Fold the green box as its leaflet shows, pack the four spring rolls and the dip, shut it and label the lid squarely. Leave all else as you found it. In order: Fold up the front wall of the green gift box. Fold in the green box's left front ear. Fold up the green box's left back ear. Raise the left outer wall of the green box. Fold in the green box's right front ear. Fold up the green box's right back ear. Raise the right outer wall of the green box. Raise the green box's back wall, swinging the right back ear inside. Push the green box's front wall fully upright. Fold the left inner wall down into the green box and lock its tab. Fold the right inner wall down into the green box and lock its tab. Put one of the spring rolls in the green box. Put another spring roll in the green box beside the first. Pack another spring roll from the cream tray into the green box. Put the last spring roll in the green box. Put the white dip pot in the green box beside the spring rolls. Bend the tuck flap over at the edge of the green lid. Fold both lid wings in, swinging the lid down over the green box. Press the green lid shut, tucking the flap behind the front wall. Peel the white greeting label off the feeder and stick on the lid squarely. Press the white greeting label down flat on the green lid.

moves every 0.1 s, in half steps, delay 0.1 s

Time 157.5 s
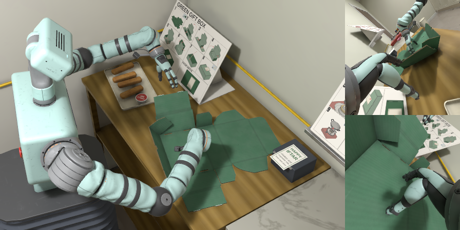C543 R522839558501600503507497600080t513491602i518589604m503590605e489797469 L495809628515597481441524577081t513510603i518411604m503410605e408785640

R498422498496500503500m502494501 L519460465523506518500
R498390498498502500500t500498501m500500499 L525464431523504516500
R490392486t500496500m499504498 L529476406518502511500
R477414457501500496500 L532488397511502506500e557504476
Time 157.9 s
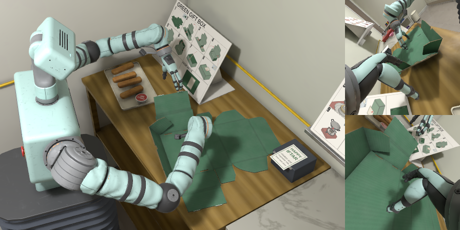C543 R522819558501600501508499600080t513491604i518589604m505586606e495789467 L500803616502600496442504581081t513510603i518411604m503410605e417778641

R465442433503500493500 L536500397505500503500
R456476414505500493500t500499500m499501500 L538512398503500504500
R450496405505500493500 L538524400
R445504400505500491500 L537536407
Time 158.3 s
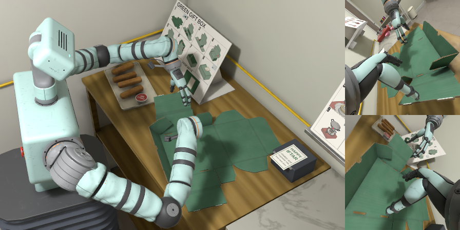C543 R513812541507600505508495600080t513489603i518589604m504589605e493790448 L509806594499600499442500582081t513510603i518411604m503410605e430781633

R445504400505498491500 L536544411500500498500
R445504400505498491500e440512396 L536548413
R445506402505500491500 L535554417
R447506401505500491500 L529566430498500498500
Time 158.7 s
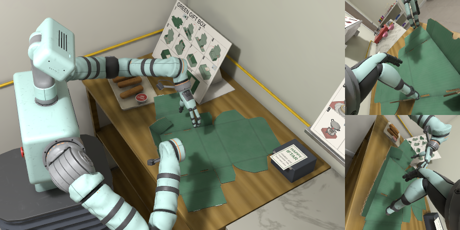C543 R502813520515598509507490599080t513490603i518589604m503589605e480792424 L517817575500600499442500582081t513510603i518411604m503410605e439787621

R448514405504498489500 L520582450
R452538417508498487500 L508596474e494550452
R457564436509498482500 L499590494
R467588461509498478500e375538466 L496562503
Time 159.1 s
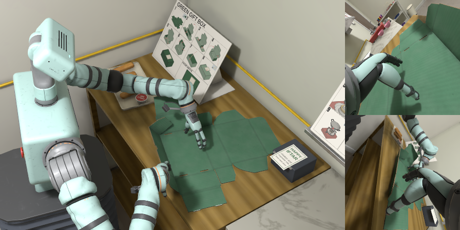C543 R492821502525596516505483598080t513490603i518589604m503589605e457792405 L520836568500600498442501582081t513510603i518411604m503410605e440796611

R478584479507500481500e399540490 L497534505
R490546491504500489500e449520498 L499524504
R498514498 L498528502
L499528504
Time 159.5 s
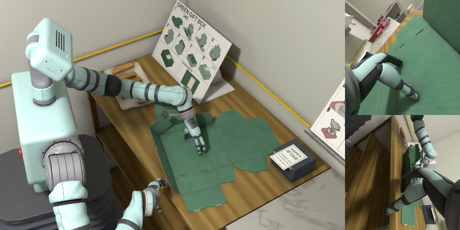C543 R489832499534592519502478598080t513490603i518589604m503589605e444797403 L520839568502600497442503582081t512512603i518411604m503411604e439798610

L497528505503500504500
Lm500499502
Lt501498501
L497526507m500498502
Lt501497501
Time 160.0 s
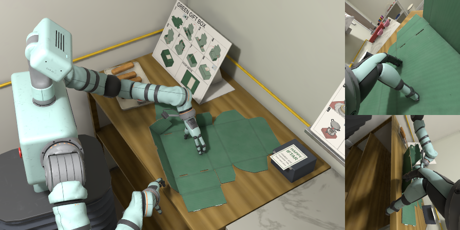C543 R489833499534592519503479598080t513490603i518589604m503589605e444797403 L520839567503600497442504582081t512512603i518411604m503411604e439798610

R507498505 Lt502497501m500498502
R509498507
Lm500498502
Lt502496501m500498502
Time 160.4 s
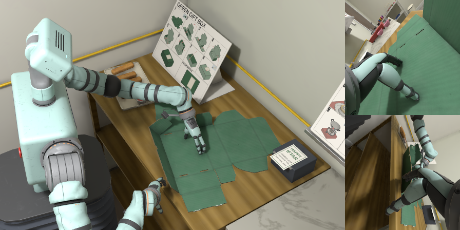C543 R490832500534592519503479598080t513490603i518589604m503589605e445798404 L520839568503600497442504582081t513512603i518411604m504411605e439798610

hold
hold
Rt502501500i500501500 Lm500498502
Rt523515502i501505498m500505499 Lt502496502
Rt545540494i502519490m500517497
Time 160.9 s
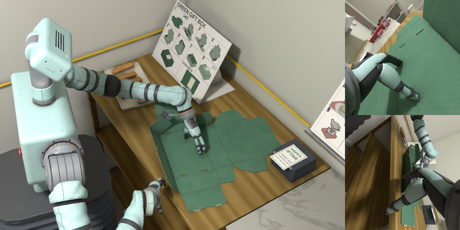C543 R490832500534592519503479598080t518492604i518590604m503590605e445798404 L520838568503600497442504582081t513511603i518411604m504411606e439798610

Rt548564477i504527482m500527491 Lt502495501
Rt523577462i504524482m500531483 Lm500497501
Rt494565463m500523484
Rt482541475 Lm499498501
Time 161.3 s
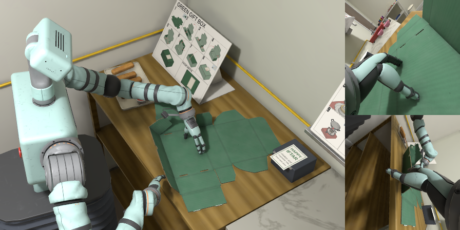C543 R490832500534592519503479598038t564569573i522617586m503623591e445798404 L520838568503600497442504582081t513511603i518411604m504410606e439798610

Rt488516490i500501499m500504496
Rt494501503i501495505m500486511
Rt493492511i502489510m500443518 Lt502495501
Rt487487514i502478515m501412492 Lm499499500
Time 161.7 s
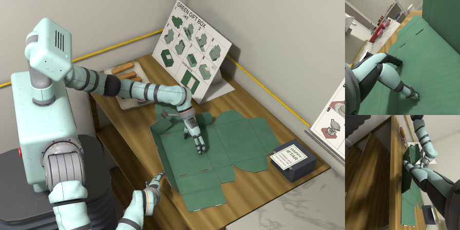C543 R490832500534592519503479598016t550583567i523614589m503610600e445798404 L520838568503600497442504582081t513510603i518411604m504410606e439798610

Rt480484512i502484511m501423456
Rt483488507i501490506m501459450 Lt502496500
Rt489493502i500492504
Rt495497501
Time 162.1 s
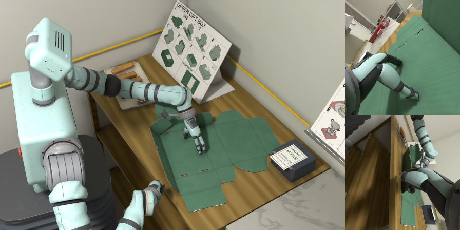C543 R490832500534592519503479598000t529568579i525597600m504533557e445798404 L520839568502600498443503582081t513511602i518411604m504409605e439798610

Rt499497501i499495502m500500496 Lt503495501
Rt500498501 Lt502494501
Lm499500502
hold
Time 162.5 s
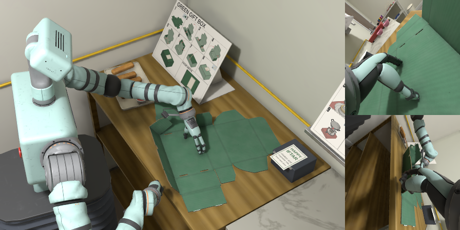C543 R490832500534592519503479598000t528566580i524592602m504533554e445798404 L520839568502600498443503582081t513511602i518411604m504409605e439798610

hold
Lm499501502
hold
R506502501
R534514507500498502500
R565524512503496504500
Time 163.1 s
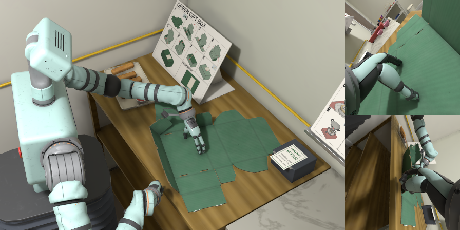C543 R492834500533592520502479598000t528566580i524592602m504533553e447798405 L520838568503600498443503582081t513511602i518411604m503409605e439798610

R575508514505494505500 Lm499502501
R572486517507492507500
R561474526502494514500e571482525
R551474540497498519500
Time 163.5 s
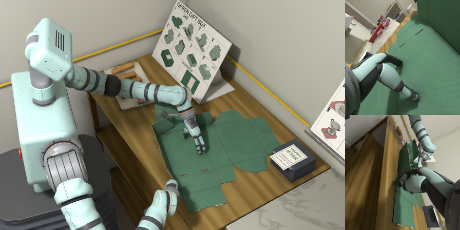C543 R506833504526593524499476597000t528566580i525591603m504533553e462794409 L520839568502600498443503582081t513511602i518411604m504410605e439798610

R535482555494500525500
R521490565492500528500i499503499 Lm499502502
R503500566492500526500
R486510563493500521500i500503498
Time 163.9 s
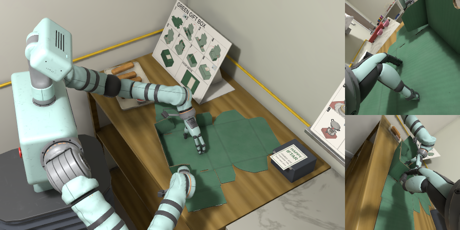C543 R510831517508598519502481598000t528566580i524590603m504533553e477794421 L520839568502600498443503582081t513511602i518411604m504410605e439798610

R474518551496502515500i500503498
R468522538499502508500i501503498 Lm498503502
R468524526i501502499
R470522517i501502499
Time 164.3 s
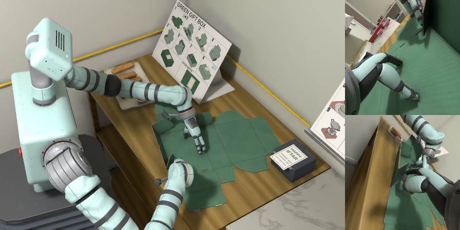C543 R503835526501598517505483598000t528566580i524593601m504533553e478799428 L520839568502600498443503582081t513511602i518411604m504410605e439798610

R483514509i501502499
Rt499500499 Lm498503503
Ri501502500
R506500497 Lt501494502
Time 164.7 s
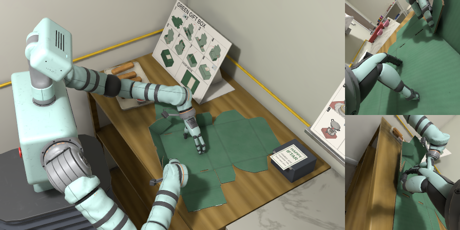C543 R501837527501598518505482598000t527566579i524595600m504533553e476800429 L520838568503600497443504582081t513511602i518411604m504410605e439798610

R528488487 Lm498503502
R553476475i501498501
R556478456500498498500i500496502 Lt501494501
R549486441499500496500e496476464
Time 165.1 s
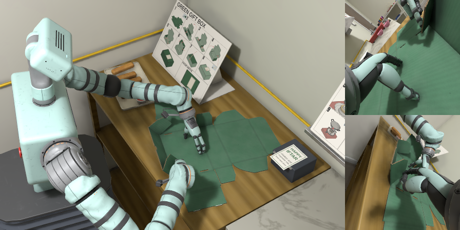C543 R509834522502598518504482598000t527566579i525595601m504533553e479795425 L520838568503600497443504582081t513512602i518411604m503411606e439798610

R549492441497502494500
R558498446493506493500
R573496464489508494500
R588494480487510494500
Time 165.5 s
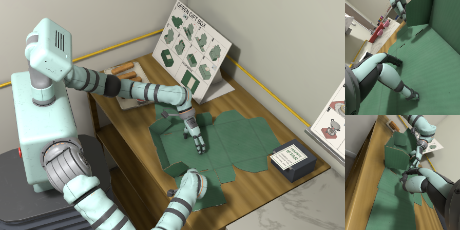C543 R521832510507599513507487599000t527566579i525593602m504533553e480790421 L520838568503600497443504582081t513511602i518411604m503410605e439798610

R595492488485512492500
R596492490483512493500
R595492488483512493500
R592496491483512493500 Lm499503501
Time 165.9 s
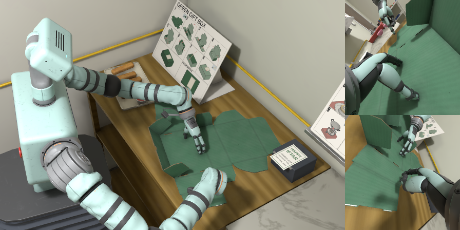C543 R542831507512599500515498599000t527566579i525593602m504533553e489785429 L520838568503600497443504582081t513511602i518411604m503410605e439798610

R565516500481510495500
R534538509482506499500
R514530510488504498500 L498528502
R505510503494502499500
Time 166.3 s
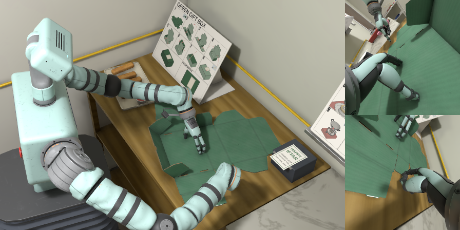C543 R551836507513598488520510597000t527566579i525593602m504533553e493785437 L520839568502600498443503582081t513511602i518411604m504410605e439798610

Lm498503502
R502500500
hold
Lt500494501
R502502500
R502504500 Lm498503503
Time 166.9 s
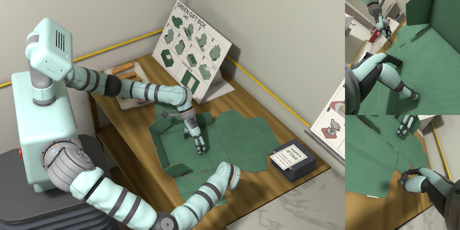C543 R551836507513598487520510597000t527566579i525593602m504533553e493785437 L520839568502600498443503582081t513511602i518411604m504410605e439798610

hold
hold
hold
hold
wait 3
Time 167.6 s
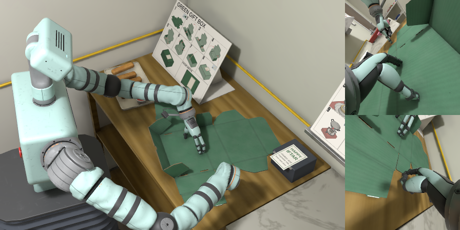C543 R551836507513598487520510597000t527566579i525593602m504533553e493785437 L520838568503600497443504582081t513511602i518411604m504410605e439798610

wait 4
R501512504 Lm498503501
R499520506 Lt499494501
R498516511
R498508514i500501499
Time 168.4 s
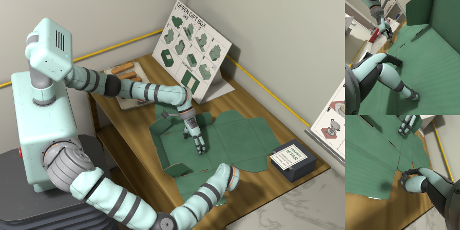C543 R550838508514598488520509597000t527566579i524592602m504533553e493786438 L520839568502600498443503582081t513511602i518411604m503410605e439798610

R498508514500500500500
R498510514504498499500i501502499
R500514510514496498500
R501518506524496496500i503505498 Lt501494501m499503502
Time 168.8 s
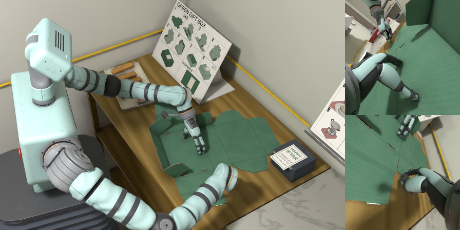C543 R550839510515599494519503598000t527566579i521585604m504533553e491788438 L520839568503600498443503582081t512512602i518411604m503410605e439798610

R502518502530494495500i504508497
R502516502532494495500i504509497
R503514504534494494500i505509497 Lm499503503
R503512506536492494500i505510497
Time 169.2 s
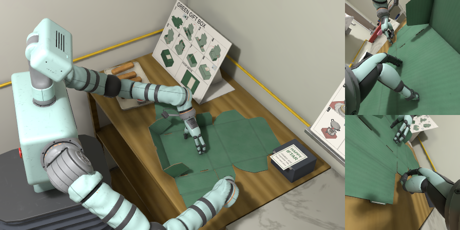C543 R551842510519596519515478596000t527566579i522584604m504533553e485795435 L520839568503600498443503582081t513511602i518411604m503411605e439798610

R503510508535492492500i506511496 Lm499502503
R502508510535494492500i506513496
R500504514532496495500 Lm499501502
R501498516527496493500i506515495
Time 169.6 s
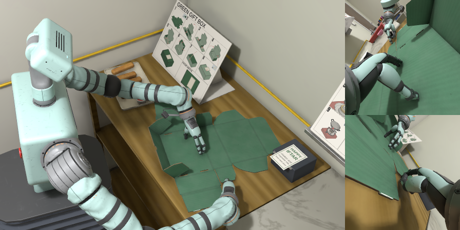C543 R551843511522587544510453588000t527566579i522583604m504533553e479803439 L520838567503600497443504582081t513510602i518411604m503412606e439798610

R499492520521496494500i507517494 Lt501495501
R496484527516496497500i507519493 Lm499500501
R494478535508496499500i507520493
R489476546498498500500i507521492 Lm499499501
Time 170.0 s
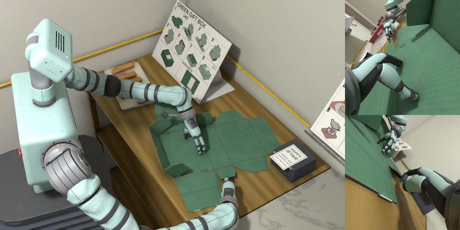C543 R551838513524580555507442581000t527566579i522583604m504533553e477805441 L520838567503600497443504582081t512510602i518411604m503412605e439798610

R486478561484500503500i508522491
R483482570470502505500i509513492 Lm501497501
R482484562464502506500i508504496 Lm501497501
R482490554464504506500i505499500
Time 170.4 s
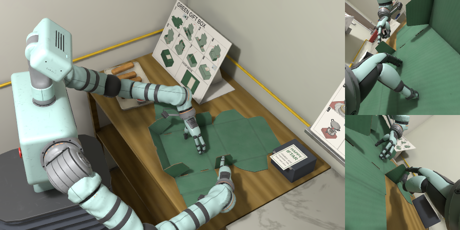C543 R547833525522588542510455589000t527566579i529612590m504533553e483800440 L520838568502600498442503582081t513509602i518411604m504411605e439798610

R483496556466504506500i503495503
R483506559470504505500i501493505 Lm499498501
R488518551476504504500i501491506 Lm499497501
R492528536484502503500i499491506
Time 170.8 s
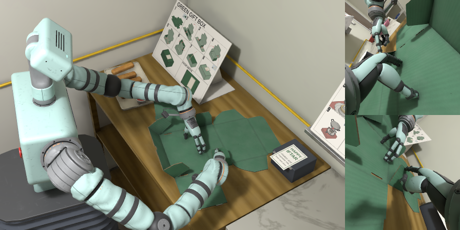C543 R543835536520596521515476596000t527566579i531607594m504533553e490794447 L520838568502600498442503582081t513509602i518411604m504411605e439798610

R494532523490500502500i498491505
R496530515i497493504
R499518508498500500500i496493504
Ri496493504 Lm499496501
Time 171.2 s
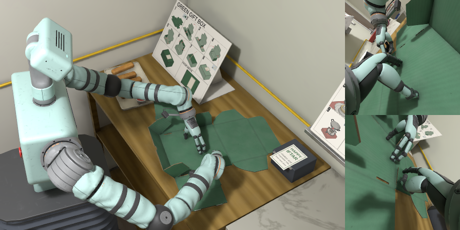C543 R542841540519597517515480597000t527566579i529599598m504533553e490795452 L520838568502600498442503582081t513509602i518411604m503411605e439798610

Ri497492504
R506498497i497492504
R509468482i496491504
R514434463496500503500i496490504
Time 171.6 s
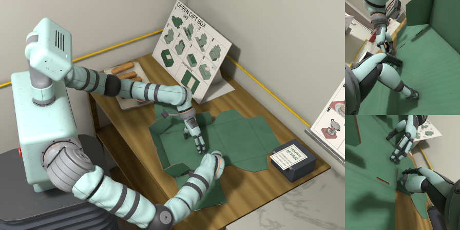C543 R542838538519597517515480597000t527566579i525593602m504533553e491794450 L520838568502600498442503582081t513508602i518411604m503411606e439798610

R517418453494502503500i497493502
R516420447490500504500i499500500 Lm499495500
R511438433487494508500i501504498 Lt499497501
R505462418484490513500i501505498
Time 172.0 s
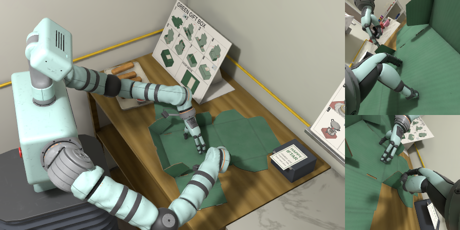C543 R545822526516598510514487598000t527566579i523589603m504533553e495784440 L520838568502600498442503582081t513508602i518411604m503411605e439798610

R494486412486492512500
R485506409489496510500
R479518408491498506500
R477524409490500504500 Lm500493500
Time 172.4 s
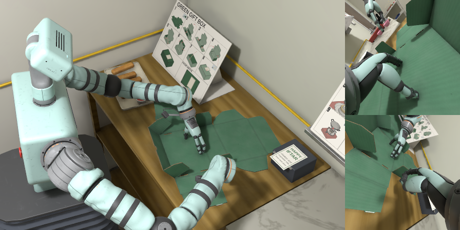C543 R541822506510599502511497599000t527566579i524592602m504533553e491779426 L520838568502600498442503582081t513509603i518411604m503412605e439798610

R477526411490500504500
R475526411490500504500
R475526411488500504500
R479530418488500504500 Lm499493500
